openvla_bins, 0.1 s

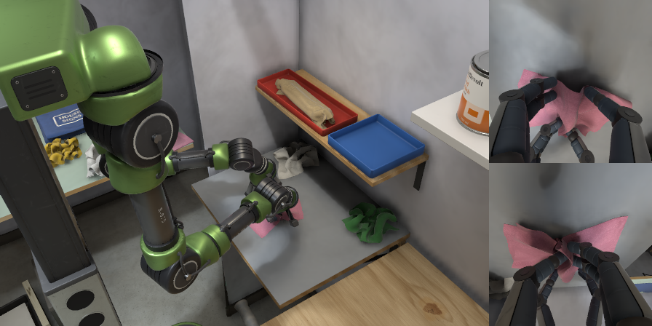R 94 162 1463, -16 46 88, -86 37 -35, 0, tips 0 -11 144, 12 4 145, -12 5 144. L 65 118 1517, 7 76 65, 85 -38 36, 41, tips 0 30 145, 12 -28 146, -12 -28 146. Base. Camera 1997, -7 -76 -64

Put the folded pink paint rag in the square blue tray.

128 128 128 128 128 128 0 128 128 128 128 128 128 128 128 128 128 128 128 128 128 128 67 128 127 128 128 129 128 128 128 128 128 128 128
